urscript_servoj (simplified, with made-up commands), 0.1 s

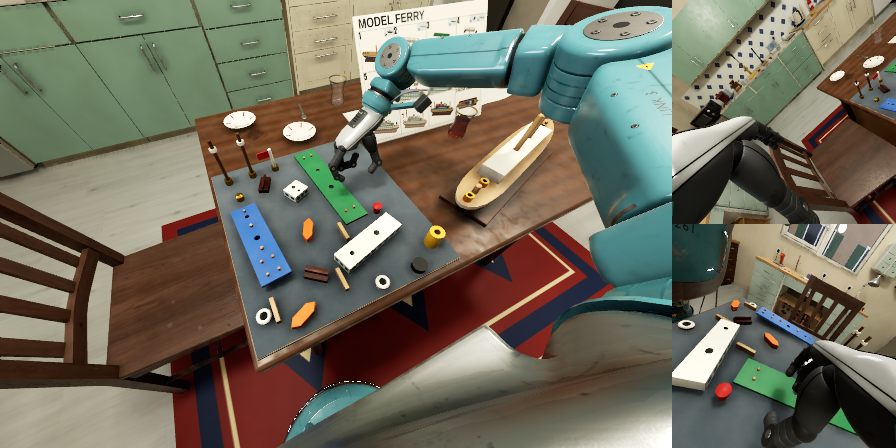R joints 115 46 -115 73 142 -73 -68, 545 -248 63, -27 0 -96, 8 100 -2, 37, tips 15 11 113, 15 83 114, 6 44 74. L joints 142 73 -64 107 97 -114 36, 417 380 400, 0 0 -100, -100 0 0, 96, tips 15 12 123, 21 -106 124, 4 -106 125. Torso joints 157. Base. Head -26 54. Camera 203 -32 438, 52 -25 -81, -43 -90 0
right: servoj([2.0106, 0.8001, -2.0052, 1.2791, 2.4762, -1.2673, -1.1781])
right: rq_move(156)
right: set_thumb([0.015, 0.011, 0.113])
right: set_index([0.015, 0.083, 0.114])
right: set_middle([0.006, 0.044, 0.074])
left: servoj([2.4722, 1.2685, -1.1196, 1.8723, 1.6973, -1.9831, 0.6281])
left: rq_move(0)
left: set_thumb([0.015, 0.012, 0.123])
left: set_index([0.021, -0.106, 0.124])
left: set_middle([0.004, -0.106, 0.125])
set_torso([0.157])
set_base([0.000, 0.000, 0.0000])
set_head([-0.4484, 0.9491])

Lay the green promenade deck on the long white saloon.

right: servoj([1.8838, 0.5783, -1.9002, 0.9700, 2.4731, -1.4195, -1.3062])
right: set_thumb([0.016, 0.011, 0.113])
right: set_index([0.015, 0.082, 0.114])
left: servoj([2.4719, 1.2687, -1.1195, 1.8722, 1.6983, -1.9828, 0.6287])
set_base([0.000, 0.000, -0.0002])
set_head([-0.4461, 0.9496])
